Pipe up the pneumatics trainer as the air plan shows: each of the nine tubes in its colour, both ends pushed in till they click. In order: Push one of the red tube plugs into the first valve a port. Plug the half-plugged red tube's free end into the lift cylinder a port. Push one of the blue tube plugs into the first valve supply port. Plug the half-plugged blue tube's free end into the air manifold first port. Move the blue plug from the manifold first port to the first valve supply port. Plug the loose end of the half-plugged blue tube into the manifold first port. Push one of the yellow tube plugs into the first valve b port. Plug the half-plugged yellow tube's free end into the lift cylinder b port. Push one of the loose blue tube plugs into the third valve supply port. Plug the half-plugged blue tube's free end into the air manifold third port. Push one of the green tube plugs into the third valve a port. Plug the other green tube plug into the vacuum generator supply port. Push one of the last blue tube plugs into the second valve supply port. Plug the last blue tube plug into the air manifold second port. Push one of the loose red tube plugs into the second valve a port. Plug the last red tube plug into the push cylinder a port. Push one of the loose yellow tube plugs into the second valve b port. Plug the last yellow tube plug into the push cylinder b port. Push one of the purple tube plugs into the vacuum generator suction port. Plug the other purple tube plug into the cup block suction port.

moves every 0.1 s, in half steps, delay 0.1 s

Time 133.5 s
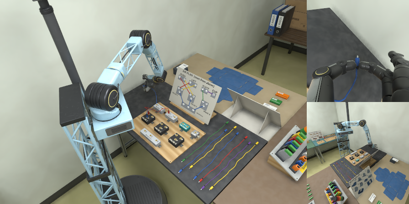C541 R444806663440565546516453587005t500484658i530595676m500512661r470595676e460657589

R503486393534446484500
R501490392536450483500
R499494392538450483500
R499496392538452481500
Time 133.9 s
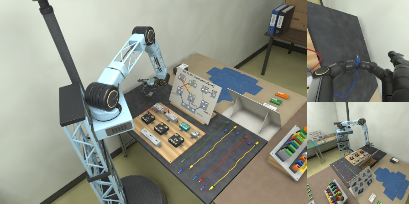C541 R444802638432564537473432568005t500484658i530595676m500512661r470595676e468649584

R500498394536454481500
R500498396536454481500
R499500398536456481500
R499500402536456481500
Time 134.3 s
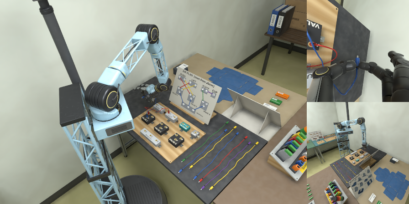C541 R444802619431564533448424539005t500484658i530595676m500512661r470595676e473646580

R500500404536456481500
R500500406538456481500
R500502406538456481500e527492479
R499502410536456481500e525492478
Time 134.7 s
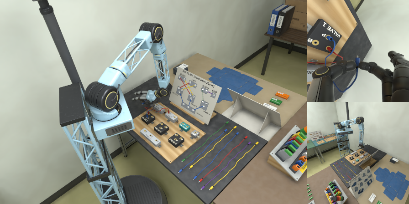C541 R444802597431566529430429494005t500484658i530595676m500512661r470595676e481642574

R498502414536456481500e529492475
R498502418538458481500e534494472
R500502418538458481500e534496472
R501504421536458481500e534498470
